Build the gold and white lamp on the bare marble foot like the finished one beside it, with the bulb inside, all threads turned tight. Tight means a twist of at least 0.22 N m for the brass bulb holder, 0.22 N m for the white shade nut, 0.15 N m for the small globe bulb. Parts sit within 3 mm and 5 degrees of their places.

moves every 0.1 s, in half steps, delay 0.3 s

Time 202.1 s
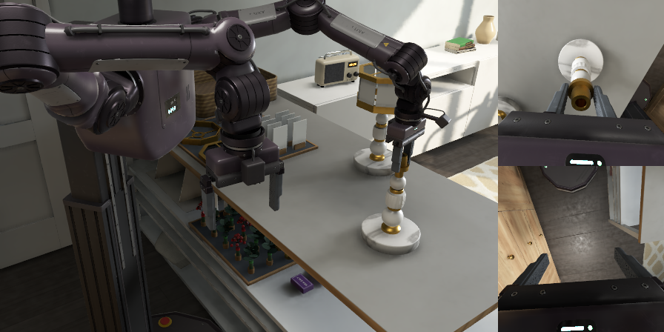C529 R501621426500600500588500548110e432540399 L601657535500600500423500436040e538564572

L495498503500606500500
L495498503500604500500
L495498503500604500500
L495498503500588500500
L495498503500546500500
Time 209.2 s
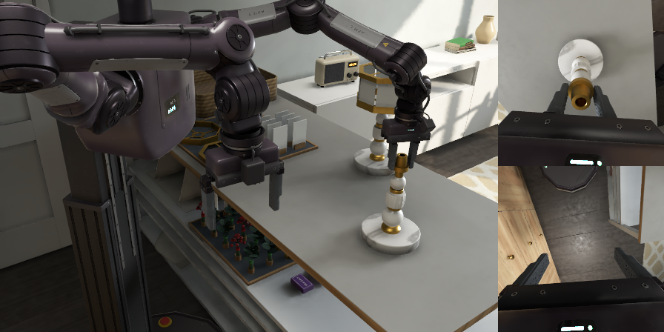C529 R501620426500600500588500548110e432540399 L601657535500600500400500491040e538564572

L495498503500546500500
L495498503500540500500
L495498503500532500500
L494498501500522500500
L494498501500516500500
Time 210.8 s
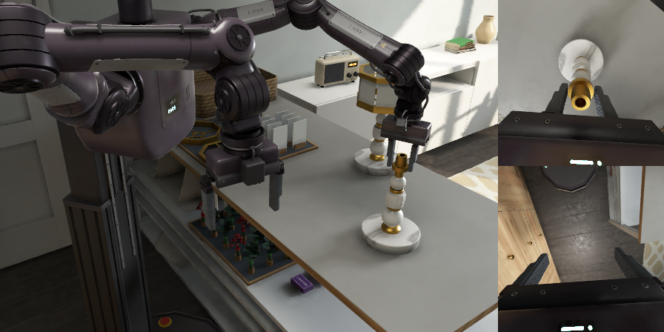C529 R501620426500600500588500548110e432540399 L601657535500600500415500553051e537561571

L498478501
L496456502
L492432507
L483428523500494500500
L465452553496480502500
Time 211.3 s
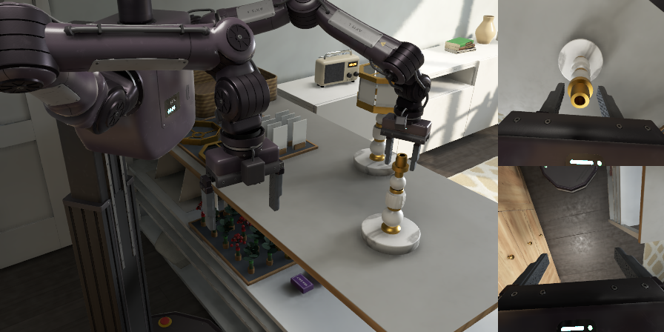C529 R501621426500600500588500548110e432540400 L601655535500600500416500554054e537560571

L446482581495468503500
L434504601493458504500
L426516608489448506500
L424524607487442505500
L424528604488436502500
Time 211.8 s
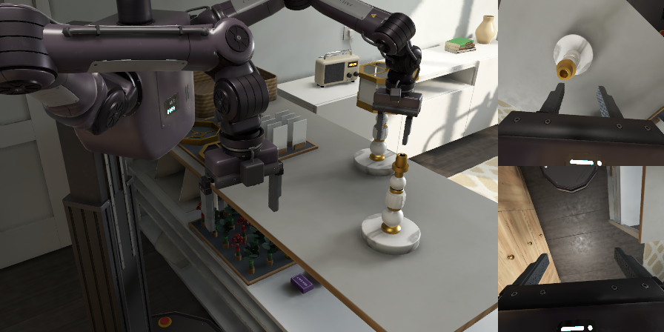C529 R501621426500600501588500548110e432540399 L594641545500600498409501541054e532551587

L423530601488432502500
L422530596486430503494
L425530588486430503500
L427530580487432500489
L425530579488428499500e374612549
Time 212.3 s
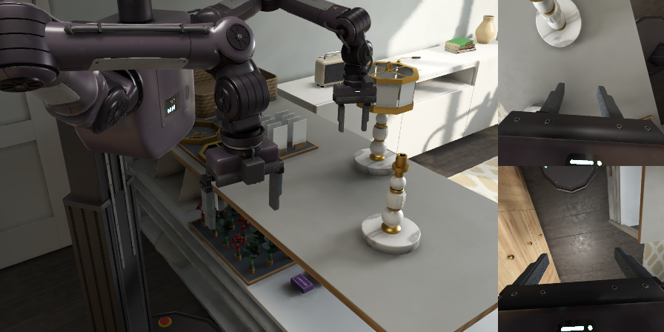C529 R501620426500600500588500548110e432540400 L573648574502599486401500485054e512563625

L420528584488422499490e361588529
L413528592492418498500e347552515
L411530591494416497495e339518500
L409532592495416496500e345486486
L411530591499416494496e355470471
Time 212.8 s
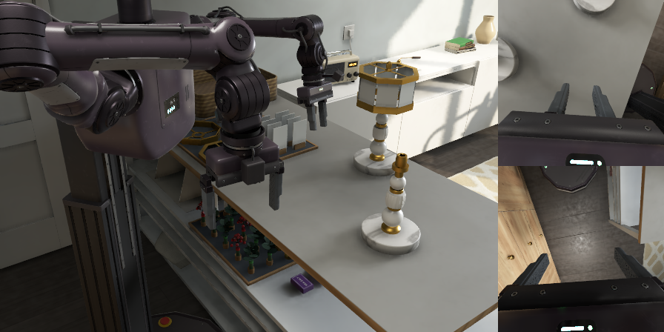C529 R501620426500600500588500548110e432540400 L553657598515596478434493425038e476592643

L410532594502416495500e371476458
L413534595504418495497e390462457
L418534592506424494500e420440461
L424532591507432496500e452432474
L426534594509434495500e480422484
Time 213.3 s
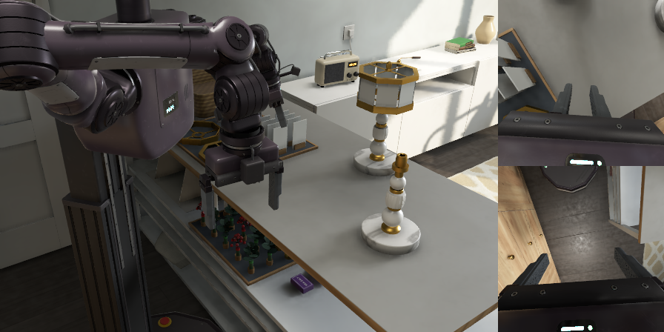C529 R501620426500600500588500548110e432540400 L528665624532595495509492401029e433590637

L423538598511432494500e501424493
L422542604512434496500e523436506
L422542608514438497500e543444516
L424544607514442497500e561454524
L425546606512448496500e572470529
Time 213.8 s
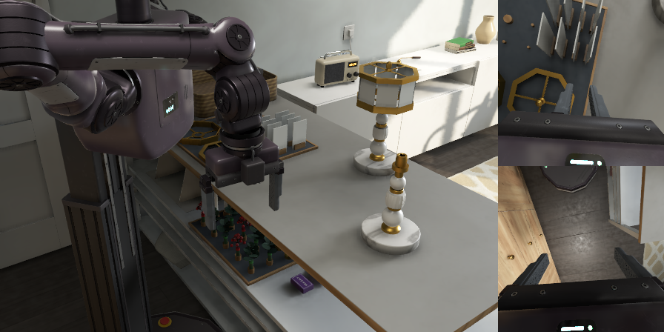C529 R501620426500600500588500548110e433540400 L506675651529592525571497429026e422571631

L427548605510458497500e573492531
L430548601508468498500e552514524
L439546590504482500500e528536519
L449544575e517540514
L465536553e505538509
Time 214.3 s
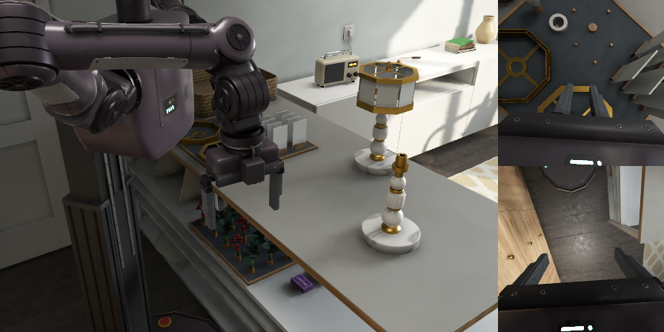C529 R501620426500600500588500548110e432540400 L485688681513588546597500474026e439562637

L479528529e501534506
L492514511e499520503
Le497504499
L496498497
hold
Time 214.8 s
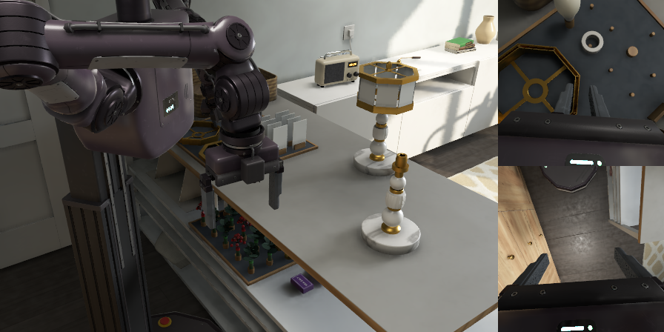C529 R501620426500600500588500548110e433540400 L473700699509587549598500482026e443571641

L497500499502500499500
L494506494
L488514491
L492524493e485524497
L495530498e449556486
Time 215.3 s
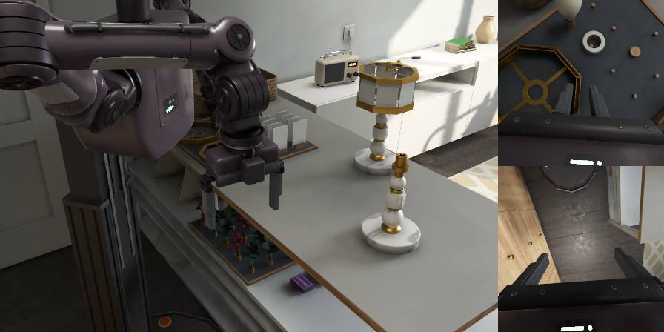C529 R501620426500600500588500548110e433540400 L473700700509587549598500482026e443572641

L497528499e444558480
L496520497e467540486
L497508499e491516496
L499502498500500500474e500504500
Le500498500
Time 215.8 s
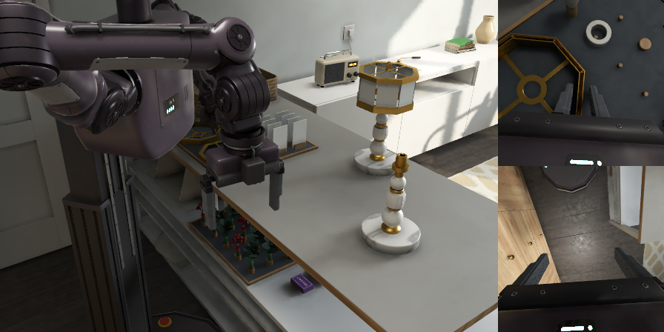C529 R501620426500600500588500548110e432540400 L472707699509587549598500482026e435582639

hold
hold
hold
hold
L497496499
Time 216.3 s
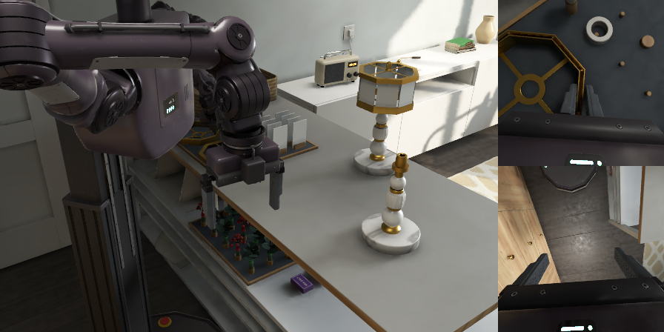C529 R501620426500600500588500548110e433540400 L472709698509587549598500481008e434584638

L497484499
L500466496
L514450472
L531440444e507440501
L549444419e531428506
L560450400500502500500e546434509
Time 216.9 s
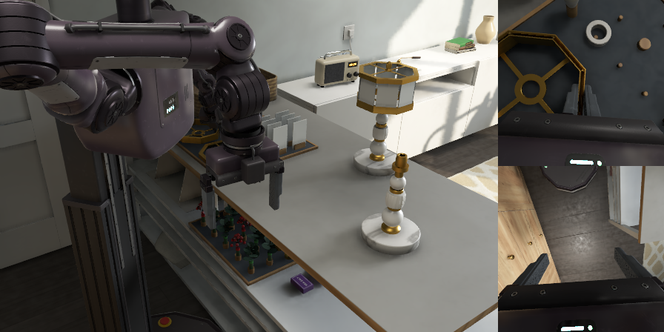C529 R501620427500600500588500548110e433540400 L472705698510587549598500481008e433581638

L566456391499508498500e534454504
L568460391499514498500e513476500
L569460392499520498500e506488499
L570460394499524498500e510496501
L574462392499526498500e517504507
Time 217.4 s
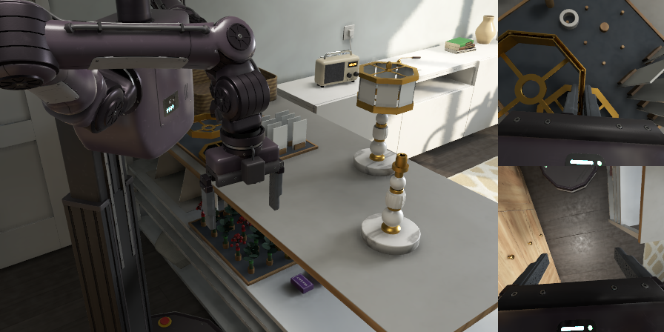C529 R501620426500600500588500548110e433539400 L486691675511587549598499479008e439564638

L575464391499528498500e525514512
L576464393499532498500e535518515
L576464393499534498500e546526518
L579464394499534498500e561534520
L583462396501536497500e577540520
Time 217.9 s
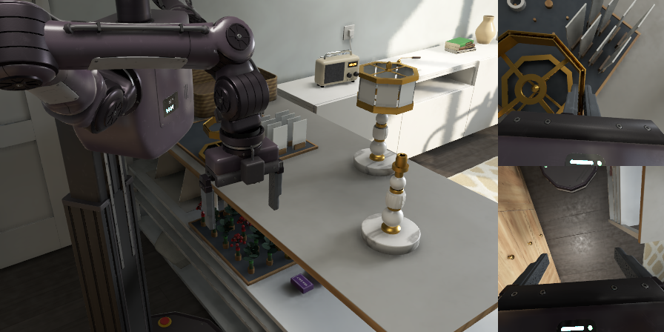C529 R501620426500600500588500548110e432540400 L507681645523587544590498457008e442564639

L585462400502538499500e593544516
L588460402502538499500e604542508
L591460408502538499500e606540499
L592458409502538499500
L592454409502540499500
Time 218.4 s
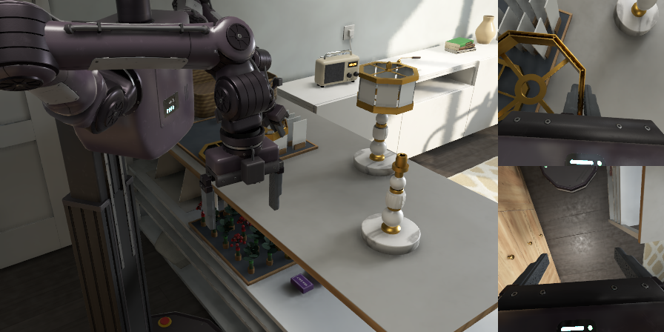C529 R501620426500600500588500548110e432540400 L530671616538586533571496429008e460573644

L589454409503538501500
L582454404503538501500
L577454397502538499500
L570454394502536499500e593502450
L565454388503534501500
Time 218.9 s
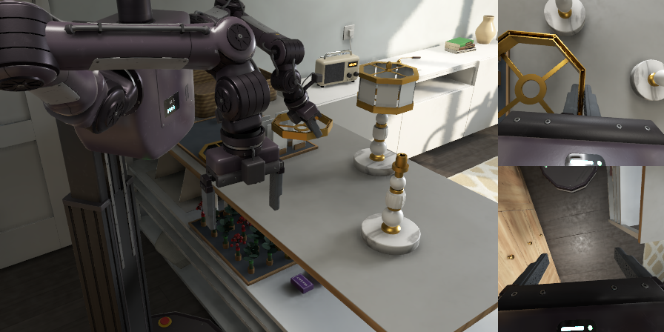C529 R501620426500600500588500548110e432540400 L557659591548586518540497408008e489581641

L558456385503532501500
Re503498501 L552460381503530501500e585480425
L549462380502528499500e578462417
L548464383502526499500e565456415
L543470390500522500500e557468412
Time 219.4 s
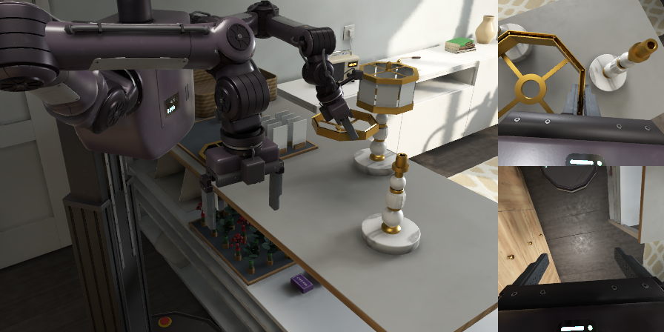C529 R501620426500600500588500548110e432540400 L577647560551586502506499400008e514582626

L539476399500518500500e546478416
L534486411500512500500e540488417
L528496426502506499500
L521506441
L515514456
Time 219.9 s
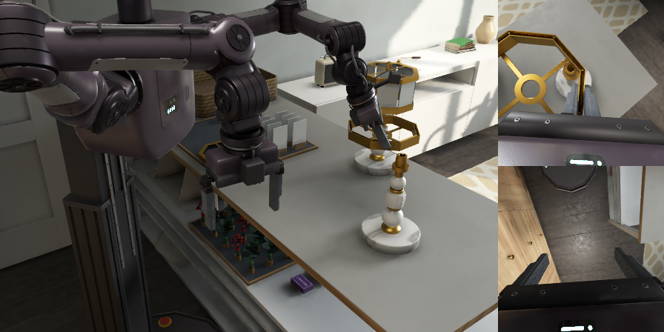C529 R501621426500600500588500548110e432540400 L591639528549587491483500401008e531573603

L509518475
L501520490
L499512498
hold
hold
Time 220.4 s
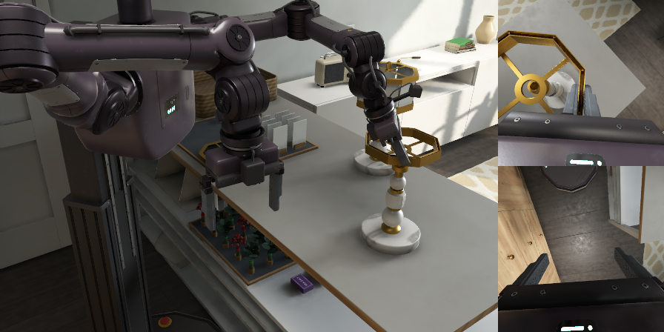C529 R501621426500600500588500548110e432540400 L597642513549587491481500402008e537574588

hold
L497498504
L501500506
L505504509
L505506509
L502506508
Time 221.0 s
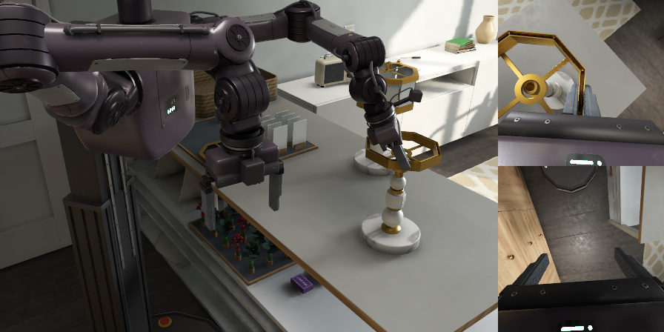C529 R501620426500600500588500548110e432540400 L597644513549587490480500402008e537574588

L498506505
L496508502
L498510501
L498510501
L496508502
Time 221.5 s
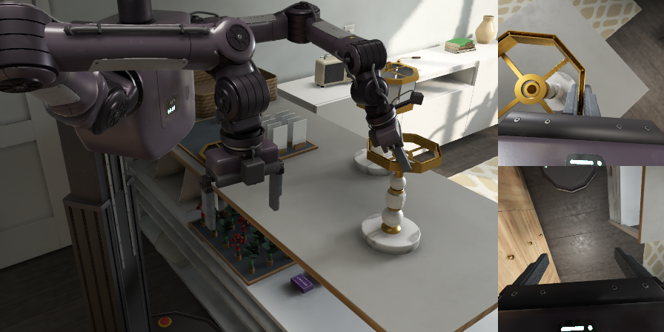C529 R501620426500600500588500548110e432540400 L598646514549587490481500402008e537575589

L496508502
L499508503
L498508501
L498508501
L497510504
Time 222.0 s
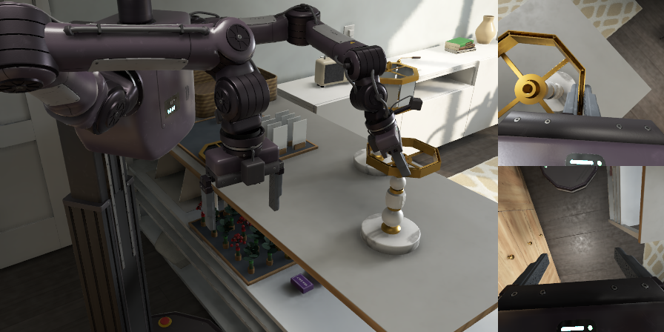C529 R501620426500600500588500548110e432540400 L598649514549587490481500402008e537577589

L497508504
L498506501
hold
hold
hold
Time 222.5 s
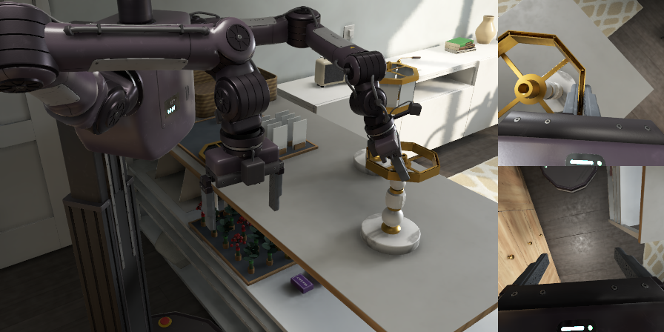C529 R501620426500600500588500548110e432540400 L598652514549587490481500402008e537578589

L497498504500500500516
hold
hold
L498498501
hold
hold
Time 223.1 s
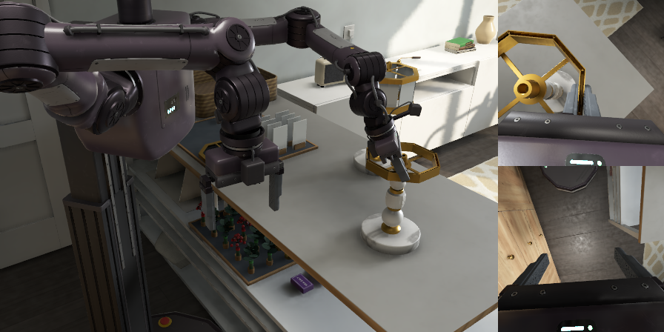C529 R501620426500600500588500548110e432540400 L598653514549587490481500402012e537579589

hold
L496484502
L497466504
L495456512
L488454525
L476464556498498501500
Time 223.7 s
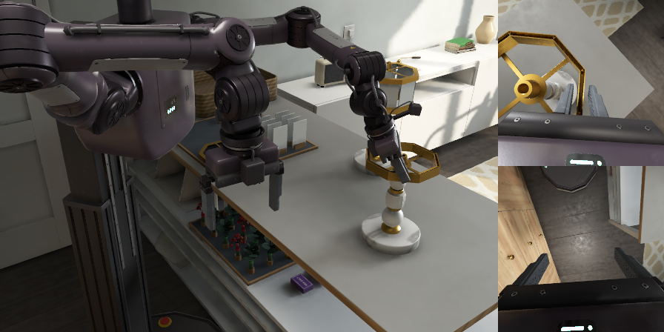C529 R501621426500600500588500548110e432540400 L598651514549587491481500402024e537578589

L464476590499494503500
L454486613497488504500e458496591
L450492622495482503500e444498598
L447496626494478506500
L447498624492476507500
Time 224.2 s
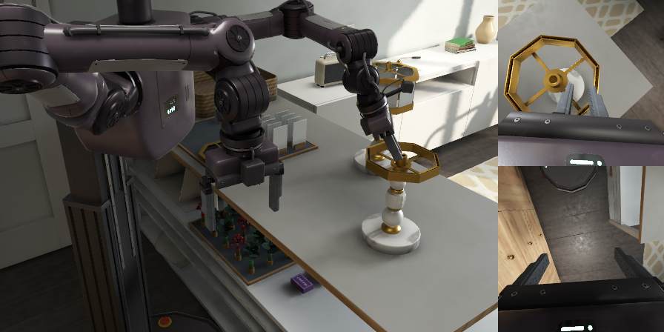C529 R501621426500600500588500548110e432540400 L594641526549587491483500402024e533575600

L446502622491474509500
L446506622491470509505
L446506622492468511500
L444508623492468511510
L441512623494466510500
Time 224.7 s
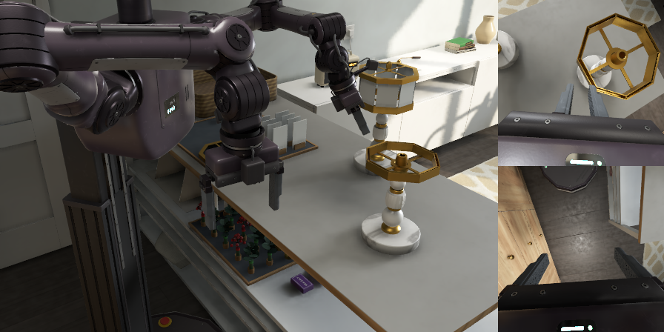C529 R501620426500600500588500548110e432540400 L579640560546589495504492400024e513577627

L440516621495466512511
L438520617496466514500
L437524616498464513505e418498517
Re503494501 L436530614499462512500e420476511
L436534614501462511505e425458504
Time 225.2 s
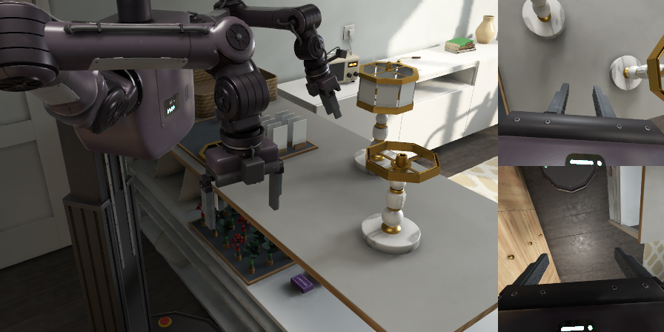C529 R501620426500600500588500548110e432540400 L564644594537593501536487407039e484582642

L434536613505464509500e437448497
L433536611507464508505e447460494
L432540609508464507500
L431544608507464505505
L431544608509466504500
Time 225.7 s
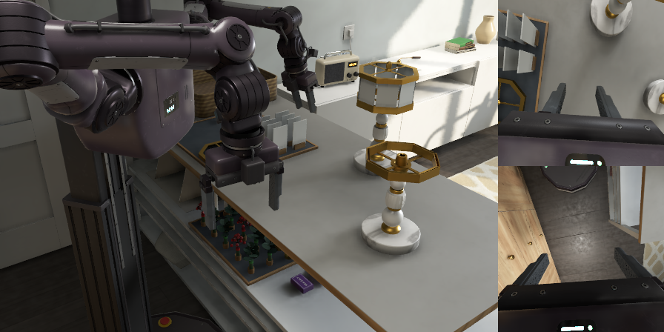C529 R501620426500600500588500548110e432539400 L546653626525596512567492426049e462574644

L429542609513468502500
L429538609513468500500e469498494
L429536609513468500500
L429534609512470498500
L429534609512472498500
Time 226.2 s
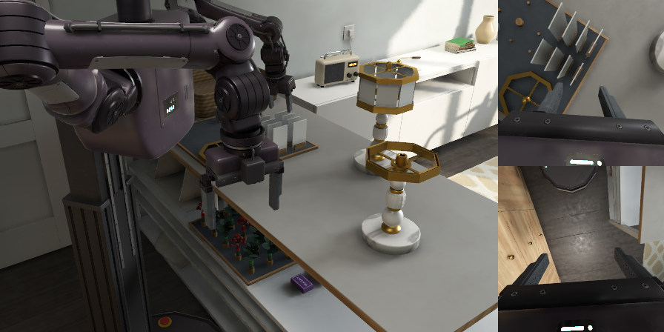C529 R501620426500600500588500548110e432539400 L527665657513595527588501452059e450568642

L430534610513476495500e490508499
L432534609513478495500e494516501
L433534607512480496500e499520503
L436538605509486495500
L437546602508492493500
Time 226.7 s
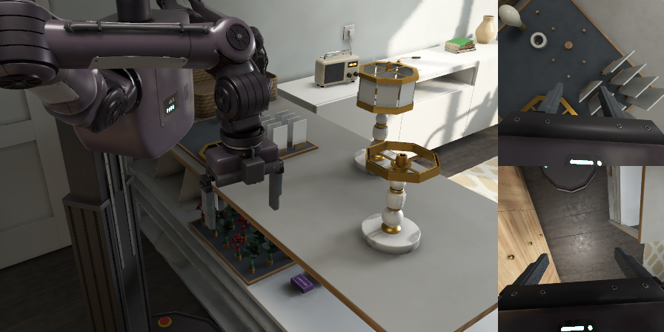C529 R501620426500600500588500548110e432539400 L508675688506591540598503478059e446569641

L441554598506498494500
L452562580505500497500e531556511
L464564560
L482552535502502499500e523556501
L495536516502502499500e493558492
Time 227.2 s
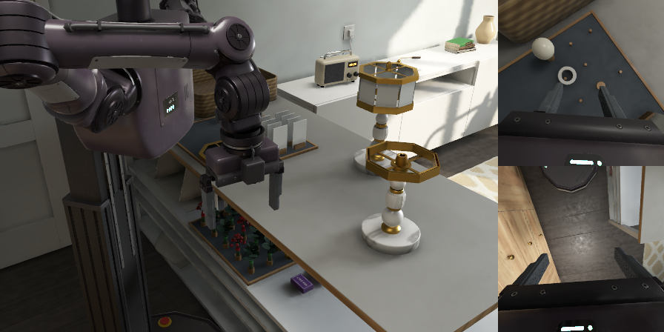C529 R501620426500600500588500548110e432539400 L489688718504588548600501491059e449576643

L498522501e485546492
hold
hold
hold
hold
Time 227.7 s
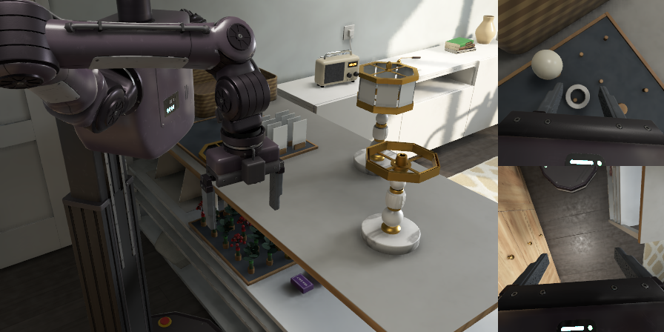C529 R501620426500600500588500548110e432539400 L484701727505587550599500490059e452592643

hold
L501498497
L500498496
hold
hold
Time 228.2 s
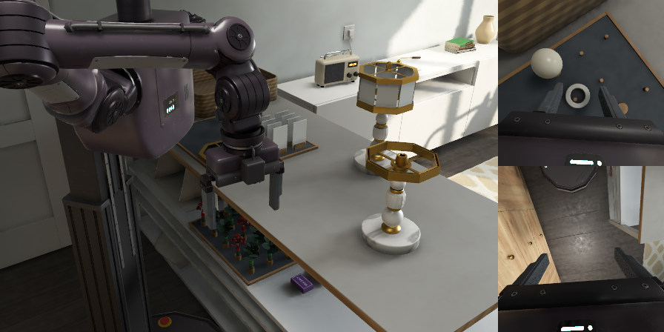C529 R501620426500600500588500548110e432539400 L484701727505587550599501490059e452592643

hold
L495514496e490524494
L490530494e482548487
L491532496e488550486
L495528496e496540488
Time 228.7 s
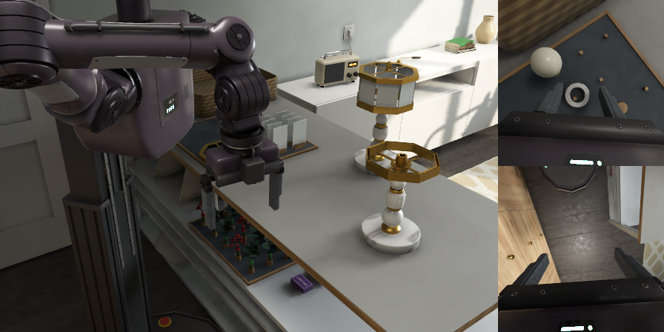C529 R501620426500600500588500548110e432539400 L485702727505587550599501490059e451592643

L498516496e498526492
L497502499500500500460e501508497
L498496501500500500460
L497498499502500499460
L499498498
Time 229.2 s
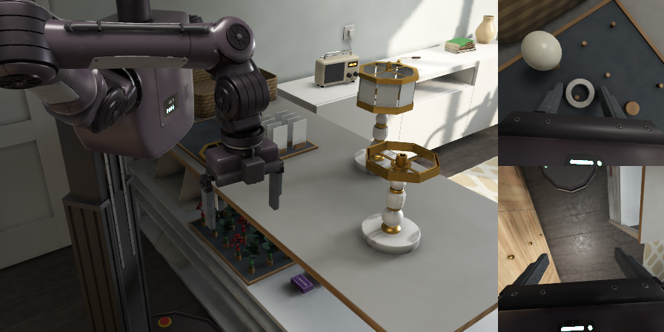C529 R501620426500600500588500548110e432539400 L483709726505587550599500490059e449603640

hold
L499498498499500498460
L499494498499500498490
L499482498500500500490e491494500
L502466495500500500490e479488500
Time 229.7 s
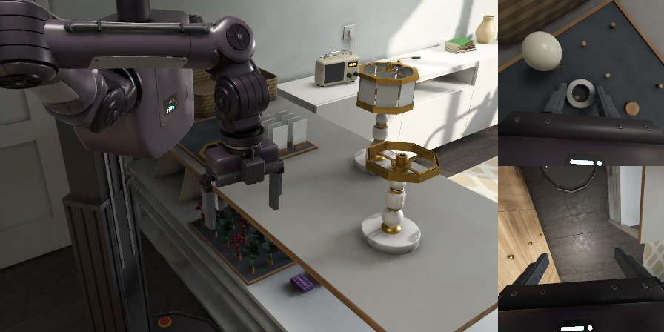C529 R501620426500600500588500548110e432539400 L483709726505586550599500490046e449602640

L519452476e470474500
L540442456500504500500e469462501
L559434436501510502500e477450503
L573430420501518502500
L578432413499524503500
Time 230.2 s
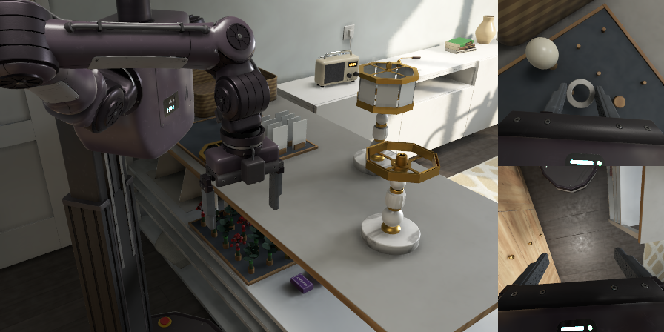C529 R501620426500600500588500548110e432539400 L487701722506587550599500489046e444599640

L577434411498526501500e490464499
L578434408498528501500e490474499
L577434406499530503500e500478500
L576438405499534503500e504482503
L574440401497536504500e511490503
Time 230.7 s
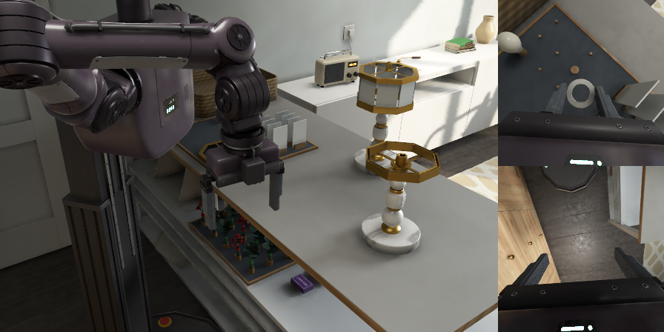C529 R501620426500600500588500548110e432539400 L508682700514587548595502470046e438586640

L570442399497536504500e516490509
L569444397497538504500e524494510
L567446393498540501500e525494509
L565450388498540501500e533496512
L563452384496540502500e544500515
